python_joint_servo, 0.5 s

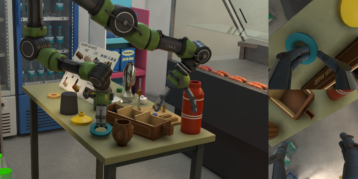R joints -15 51 25 10 -115 16, 629 -58 161, 0 0 -100, 100 0 0, 126, tips 0 -75 146, 12 74 147, -12 74 147. L joints -38 -8 94 -37 -101 -69, 355 89 48, 0 0 -100, 26 97 0, 16, tips 0 16 143, 12 -17 146, -12 -17 146. Torso joints 768. Base. Camera 250 -1534 666, 14 95 -28, 99 -13 5
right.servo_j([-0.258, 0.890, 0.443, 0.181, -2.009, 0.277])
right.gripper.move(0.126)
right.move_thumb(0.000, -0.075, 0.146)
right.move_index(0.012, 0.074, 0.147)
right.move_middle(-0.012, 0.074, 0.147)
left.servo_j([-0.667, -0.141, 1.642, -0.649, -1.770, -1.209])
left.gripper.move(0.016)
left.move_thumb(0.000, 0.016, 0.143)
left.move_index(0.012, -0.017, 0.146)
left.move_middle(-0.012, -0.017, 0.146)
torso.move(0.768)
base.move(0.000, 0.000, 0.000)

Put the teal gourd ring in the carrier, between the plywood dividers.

right.servo_j([-0.258, 0.892, 0.439, 0.181, -2.006, 0.277])
left.servo_j([-0.544, -0.033, 1.689, -0.841, -1.883, -1.397])
left.gripper.move(0.001)
left.move_thumb(0.000, -0.002, 0.136)
left.move_index(0.012, -0.001, 0.140)
left.move_middle(-0.012, -0.001, 0.139)
